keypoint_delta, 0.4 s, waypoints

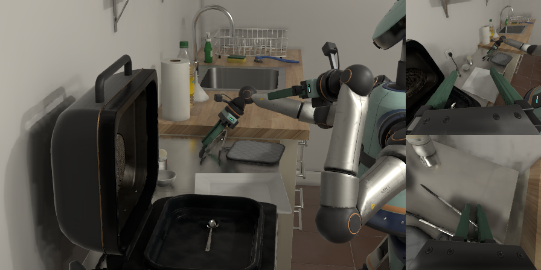R 9 745 1981, -66 74 -12, -19 -1 98, 14. L 202 383 1333, -49 36 80, 87 8 49, 80. Camera 760, 0 34 94, 100 0 0

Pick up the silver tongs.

R541500522514500474503500471 L500500500
